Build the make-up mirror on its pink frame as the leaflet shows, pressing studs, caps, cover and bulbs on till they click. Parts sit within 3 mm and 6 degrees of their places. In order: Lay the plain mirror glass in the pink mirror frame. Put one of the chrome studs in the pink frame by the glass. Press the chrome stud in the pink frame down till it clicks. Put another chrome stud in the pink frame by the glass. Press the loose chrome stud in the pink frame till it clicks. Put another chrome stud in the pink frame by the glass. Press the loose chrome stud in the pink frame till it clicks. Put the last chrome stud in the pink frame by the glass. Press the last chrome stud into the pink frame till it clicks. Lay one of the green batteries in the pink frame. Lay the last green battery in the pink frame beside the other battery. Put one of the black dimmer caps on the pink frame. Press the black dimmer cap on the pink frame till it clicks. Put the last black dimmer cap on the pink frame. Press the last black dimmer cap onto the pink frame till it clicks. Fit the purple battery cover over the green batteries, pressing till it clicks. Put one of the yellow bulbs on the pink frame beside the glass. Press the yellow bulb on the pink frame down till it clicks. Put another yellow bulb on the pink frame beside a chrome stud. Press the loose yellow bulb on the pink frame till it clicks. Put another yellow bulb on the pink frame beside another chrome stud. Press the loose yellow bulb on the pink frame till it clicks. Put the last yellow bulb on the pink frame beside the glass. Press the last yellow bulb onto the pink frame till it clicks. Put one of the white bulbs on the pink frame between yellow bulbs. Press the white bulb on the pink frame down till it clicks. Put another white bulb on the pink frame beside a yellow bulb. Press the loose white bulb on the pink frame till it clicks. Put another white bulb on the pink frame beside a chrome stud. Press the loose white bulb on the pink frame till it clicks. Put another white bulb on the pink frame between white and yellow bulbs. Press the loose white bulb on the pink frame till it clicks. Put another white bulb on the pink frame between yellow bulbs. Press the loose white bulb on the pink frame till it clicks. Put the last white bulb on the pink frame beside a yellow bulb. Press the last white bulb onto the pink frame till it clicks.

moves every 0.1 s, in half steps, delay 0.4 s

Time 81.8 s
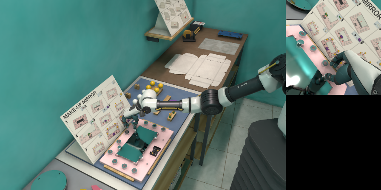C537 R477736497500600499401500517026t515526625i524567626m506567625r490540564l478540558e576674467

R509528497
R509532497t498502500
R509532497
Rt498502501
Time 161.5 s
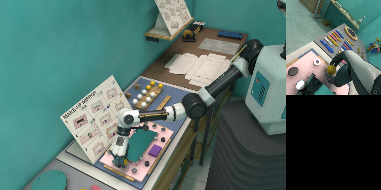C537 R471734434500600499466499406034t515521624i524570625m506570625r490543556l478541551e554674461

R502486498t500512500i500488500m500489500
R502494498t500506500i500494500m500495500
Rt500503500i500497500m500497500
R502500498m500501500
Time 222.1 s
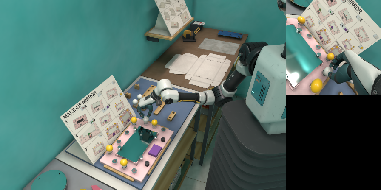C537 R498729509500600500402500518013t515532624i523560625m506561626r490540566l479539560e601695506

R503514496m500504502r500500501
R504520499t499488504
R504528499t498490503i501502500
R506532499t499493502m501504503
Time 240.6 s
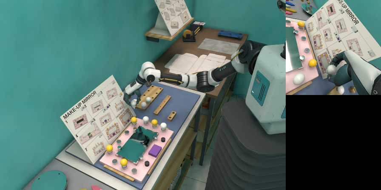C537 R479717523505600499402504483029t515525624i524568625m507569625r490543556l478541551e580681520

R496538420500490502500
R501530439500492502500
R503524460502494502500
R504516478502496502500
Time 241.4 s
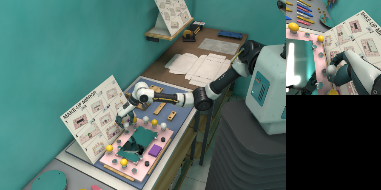C537 R471729491500600500406500466029t515525624i524568625m507569625r490543556l478541551e572688492

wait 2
R502498500
R502502500
R502506498
R502508498
R502508498
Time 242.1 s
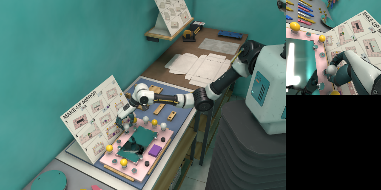C537 R471731491500600500406500466029t515525624i524568625m507569625r490543556l478541551e572689491

R502508498
R502508498
R502504498
hold
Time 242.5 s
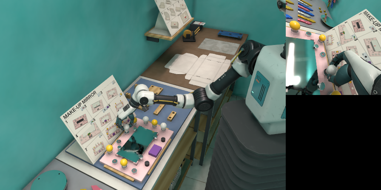C537 R471732491500600500406500466029t515525624i524568625m507569625r490543556l478541551e572689491

hold
R502496498500498500500t500511498i500495499m499495498
Rt500504500i500498500m500498500
Rt500499500i500501500m500501500
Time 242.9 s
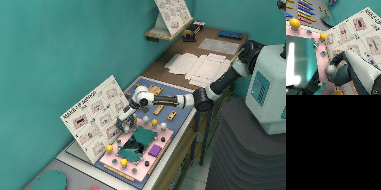C537 R471734491500600500406500466029t515525624i524568625m507569625r490543556l478541551e572689491

R502492498500502500500t500497500i500503500m501503500
R502484498t500497500i500504500m500504500
R502476498
R500472498t500499500m500502500r500499501l500499501
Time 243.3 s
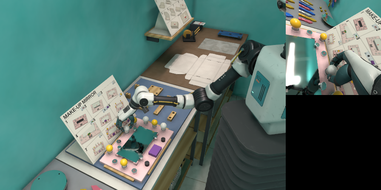C537 R471735491500600500406500465029t515524624i524568625m506569625r490543556l478541551e572689491

R500472498t500508500i500494500m500493500r500497510l501498509
R502476498t500514500i500488500m500488500
R502484498i500488500m500488500
Rt501514496i499493498m500494497r500500502l500500501
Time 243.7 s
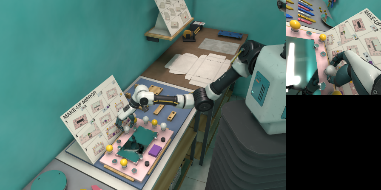C537 R471732491500600500406500466036t515521625i524572625m506572625r490543556l478541551e572689491

R500496498t500503500i499497500m500497500r500500501l500500501
R502500498t501515495i498492498m499492497r500500499l500500499
R502500498t503527487i498484494m499485494r500500497l500500497
R502500498t500505498i500497499m500497499r500501500l500500499
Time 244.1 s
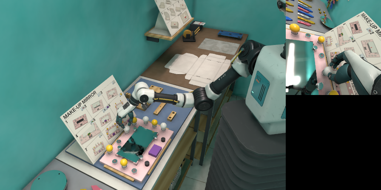C537 R471728491500600500406500466016t515532625i524562626m506563626r490540565l479539559e572688492

R502500498t499488504i501505502m500505503r500500501l500500501
R502506498i500505502
R504512499m500504502
R507518497t500494501
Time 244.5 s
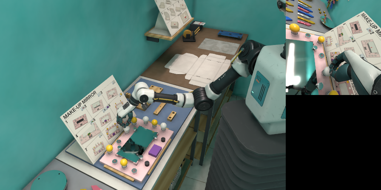C537 R471729491500600500406500466000t516546621i523554624m506554622r490540565l479539559e572688492

R507522497t500496501
R508528499
R508532499t501496502
R508538499
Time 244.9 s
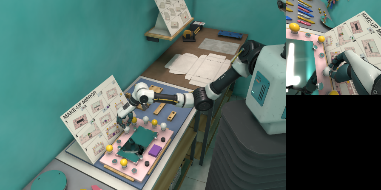C537 R471730491500600500406500466008t515536624i524559625m506559625r490540566l478539559e572688492

R509542497
R509544497
Rt502494502
Ri500498499m501497499
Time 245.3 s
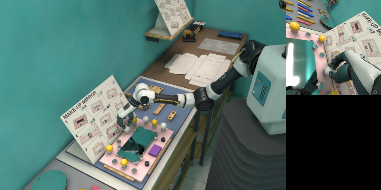C537 R471730491498600500406499466010t514535624i524559626m506560626r490540566l478539559e572688491

Rm501496498
Rt503493502
R511538498m500496498
R509530497m499496498
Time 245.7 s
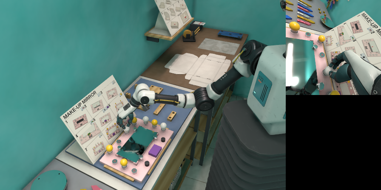C537 R471730491498600501406498466010t514536624i524561626m506561626r490540566l478539559e572688491

R509520497t503482501i500509499m500507498
R507506497t503480501i500511499m499509498
R506490499t503475501i499513500m500513500
R502462502t500489500i500509501m499510501
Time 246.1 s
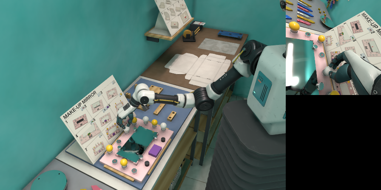C537 R471730491498600501406498466010t515535624i524560625m507561626r490540566l478539559e571688491

R512454522500504502500t498500500m500506502
R529464554500508502500t498505500
R542478583500512502500
R546488596498514500500
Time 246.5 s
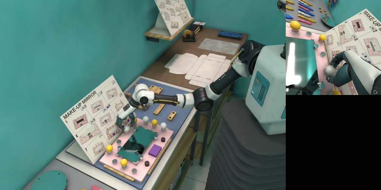C537 R471731491500600500406501466037t517517625i524570624m506569624r490540566l478539559e572689492

R548494596498514500500t499501500
R548498594500512500500
R549500592500512500500
R547502592500512500500
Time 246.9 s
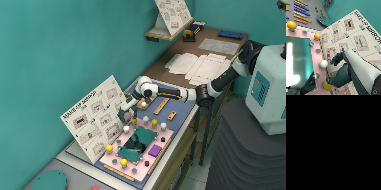C537 R476724501499600500404499471043t516517625i524575625m506575626r490540566l478539559e577689502

R546504594500514500500
R544506595500514498500
R542510595500514498500
R540510596502514500500
